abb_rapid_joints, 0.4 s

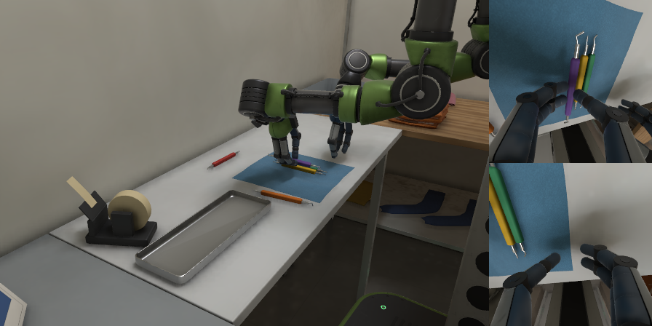R joints -34 -14 105 36 -73 114, 315 9 43, -1 0 -100, 8 -100 0, 30, tips 0 -24 146, 12 23 146, -12 23 146. L joints 13 -8 94 59 -102 88, 378 153 50, -11 -35 -93, 8 -94 34, 7, tips 0 13 145, 12 -11 147, -12 -12 146. Torso joints 727. Base. Camera -139 1041 470, 56 -73 -39, -79 -61 1
T_ROB_R: MoveAbsJ [-33.6,-14.1,105.4,36.0,-73.0,114.1], vmax, fine, tool0;
T_ROB_R: g_MoveTo 29.6;
T_ROB_R: Set_thumb [0.0,-23.8,145.6];
T_ROB_R: Set_index [11.5,22.8,146.3];
T_ROB_R: Set_middle [-11.5,22.9,146.3];
T_ROB_L: MoveAbsJ [13.5,-8.0,94.4,58.8,-101.8,87.6], vmax, fine, tool0;
T_ROB_L: g_MoveTo 6.8;
T_ROB_L: Set_thumb [0.0,12.6,145.4];
T_ROB_L: Set_index [11.5,-11.0,147.3];
T_ROB_L: Set_middle [-11.5,-11.7,146.4];
Set_torso [727.4];
Set_base [0.0,0.0,0.0];

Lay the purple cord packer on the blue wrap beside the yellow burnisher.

T_ROB_R: g_MoveTo 29.4;
T_ROB_R: Set_thumb [0.0,-23.9,145.5];
T_ROB_R: Set_index [11.5,22.9,146.3];
T_ROB_R: Set_middle [-11.5,22.2,146.2];
T_ROB_L: MoveAbsJ [10.0,-8.0,90.3,58.6,-95.9,86.9], vmax, fine, tool0;
T_ROB_L: g_MoveTo 0.0;
T_ROB_L: Set_thumb [0.0,8.6,143.4];
T_ROB_L: Set_index [11.5,-7.0,145.3];
T_ROB_L: Set_middle [-11.5,-8.2,144.9];
Set_base [0.1,0.1,0.0];
